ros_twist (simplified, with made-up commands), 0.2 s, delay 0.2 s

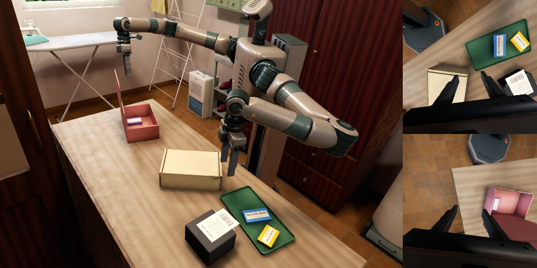R 701 -209 203, -3 17 -99, -15 97 17, 75. L 349 557 141, 1 -1 -100, -4 100 -1, 68. Base. Camera 634 1255 767, -21 -81 -55, -98 21 6

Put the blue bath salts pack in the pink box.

right_twist: {linear: {x: 0.000, y: 0.000, z: 0.000}, angular: {x: 0.00, y: 0.00, z: 0.00}}
right_gripper: {position: 0.075}
left_twist: {linear: {x: -0.081, y: 0.110, z: -0.040}, angular: {x: -0.09, y: 0.02, z: 0.00}}
left_gripper: {position: 0.068}
cmd_vel: {linear: {x: 0.000, y: 0.000}, angular: {z: 0.00}}
